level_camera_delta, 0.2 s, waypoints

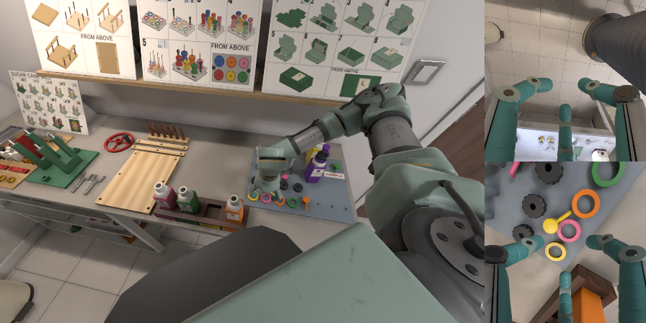R 88 610 359, 2 99 15, -19 15 -97, 63, tips 0 -40 146, 34 20 147, -34 20 146. L -488 110 -38, 0 100 0, 88 0 47, 40, tips 0 28 146, 24 -14 146, -24 -14 146. Head -25 50. Camera 694, 0 77 64, 100 0 0

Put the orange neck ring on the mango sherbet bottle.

R549528495496499500501t500500500i500501499m500500500 L500500500500500500501t500500500i500500500m500500500
